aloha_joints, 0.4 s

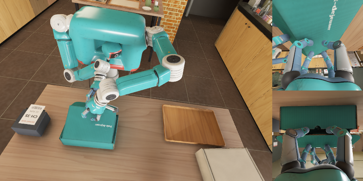R joints 23 -4 -54 119 -34 -102 2, 403 -5 966, 83 1 -56, 40 70 59, 63, tips 0 -38 123, 38 0 123, 0 39 123, -38 0 123. L joints 92 35 -85 85 -73 55 109, 493 -7 1005, 4 -44 -90, 71 65 -28, 34, tips 0 24 124, 24 0 123, 0 -24 123, -24 0 123. Torso joints 478. Base. Camera 857 166 1636, -66 5 -75, -8 99 13
[1.609, 0.614, -1.480, 1.492, -1.283, 0.964, 1.908, 0.27, 0.000, 0.024, 0.124, 0.024, 0.000, 0.123, 0.000, -0.024, 0.123, -0.024, 0.000, 0.123, 0.396, -0.078, -0.946, 2.077, -0.589, -1.773, 0.032, 0.50, 0.000, -0.038, 0.123, 0.038, 0.000, 0.123, 0.000, 0.039, 0.123, -0.038, 0.000, 0.123, 0.478, 0.000, 0.000, 0.000]

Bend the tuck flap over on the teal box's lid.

[1.564, 0.562, -1.443, 1.319, -1.285, 0.950, 1.682, 0.17, 0.000, 0.016, 0.121, 0.013, 0.000, 0.120, 0.000, -0.014, 0.119, -0.015, 0.000, 0.119, 0.401, -0.078, -0.937, 2.092, -0.577, -1.781, 0.016, 0.50, 0.000, -0.038, 0.123, 0.038, 0.000, 0.123, 0.000, 0.038, 0.124, -0.038, 0.000, 0.122, 0.478, 0.000, 0.000, 0.000]
